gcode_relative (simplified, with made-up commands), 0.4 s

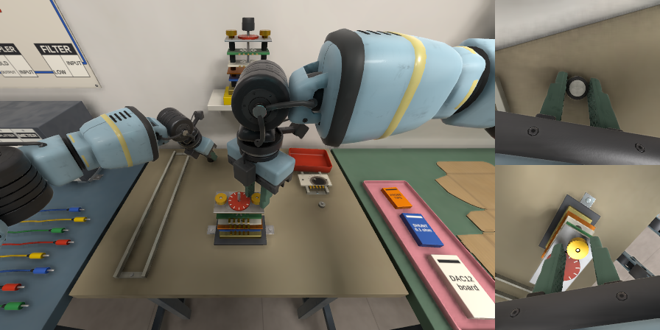R 443 -20 145, 0 -1 -100, -70 -71 1, 31. L 721 138 22, 43 -25 -87, -49 -87 1, 26. Base. Head 0 43. Camera 217 0 442, 73 0 -68, 0 -100 0

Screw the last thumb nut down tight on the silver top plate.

T1 G91 G1 X-0.8 Y0.0 Z0.5 A0.3 B0.3 C46.6 S30.7
T2 G91 G1 X0.0 Y0.0 Z0.0 A0.0 B0.0 C0.0 S0.0
